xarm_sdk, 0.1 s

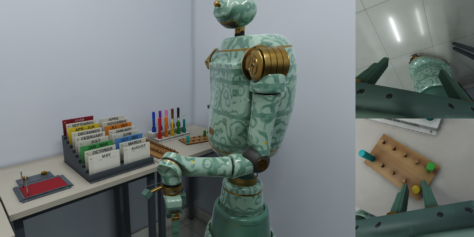R -13 -542 858, 44 -24 -87, -47 -88 0, 28. L 355 248 775, 0 0 -100, 0 -100 0, 110. Base. Camera 474 1032 1321, -17 -96 -23, -98 18 -1
right.set_servo_cartesian([-12.7, -542.2, 857.5, 179.7, -29.7, -27.8])
right.set_gripper_position(215)
left.set_servo_cartesian([354.8, 247.6, 774.8, 180.0, 0.0, 0.0])
left.set_gripper_position(850)
base.move(0.0, 0.0, 0.0)

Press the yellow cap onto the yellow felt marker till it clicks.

right.set_servo_cartesian([-12.0, -543.0, 839.7, 179.6, -29.7, -27.8])
left.set_servo_cartesian([354.9, 247.5, 774.8, 180.0, 0.0, 0.0])
